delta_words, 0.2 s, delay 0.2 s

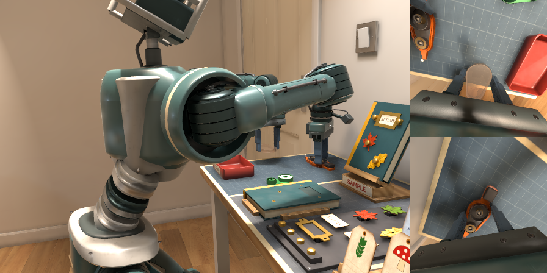R 361 305 1060, 1 100 0, -57 1 -82, 57. L 196 270 1105, 0 100 0, -97 0 -24, 54. Base. Camera 331, -1 20 98, 100 5 0

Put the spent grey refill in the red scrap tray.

R down 1 near 1 close 4 L close 9
